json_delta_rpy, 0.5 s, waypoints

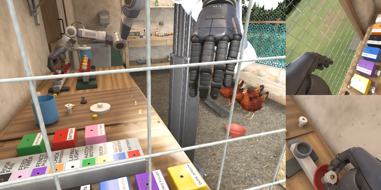R 518 -389 954, -1 -1 -100, 99 17 -1, 22, tips 15 28 124, 24 65 125, 6 66 125, -10 43 56, -22 42 51. L 321 552 1110, 0 0 -100, -77 -64 0, 96, tips 15 12 123, 21 -106 124, 4 -106 125, -13 -107 122, -28 -104 102. Base. Camera 578 801 1221, -43 -82 -38, -88 47 -2

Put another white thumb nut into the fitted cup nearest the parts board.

{"right": {"position": {"x": 1.0, "y": 0.1, "z": -1.2}, "rotation": {"roll": 0.0, "pitch": -0.4, "yaw": -61.8}, "grip": 0.08, "thumb": {"thumb_x": 1.8, "thumb_y": 12.2, "thumb_z": -3.2}, "index": {"index_x": -1.1, "index_y": -5.2, "index_z": -1.2}, "middle": {"middle_x": -0.1, "middle_y": -3.7, "middle_z": -1.1}, "ring": {"ring_x": -0.1, "ring_y": 0.2, "ring_z": -0.1}, "little": {"little_x": 0.4, "little_y": 0.0, "little_z": -0.1}}, "left": {"position": {"x": 1.1, "y": -0.2, "z": -0.3}}, "base": {"forward": -0.2, "left": -0.4, "turn_left": 0.0}}
